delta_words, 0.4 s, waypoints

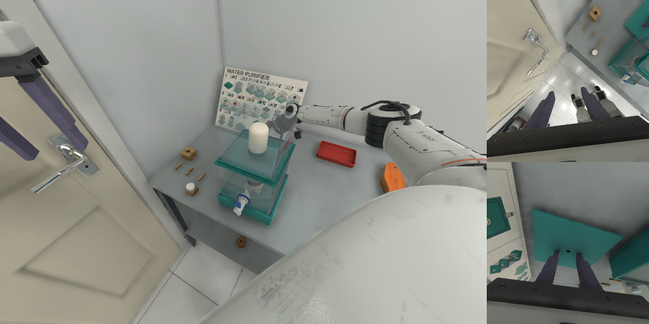R 46 544 611, -55 81 19, -31 1 -95, 40. L -327 200 230, 0 100 0, 94 0 35, 64. Base. Head -32 46. Camera 574, 0 72 69, 100 0 0

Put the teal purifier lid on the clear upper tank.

R right 147 down 4 near 79 tipaway 0 open 1 L right 0 B500500500 E501500
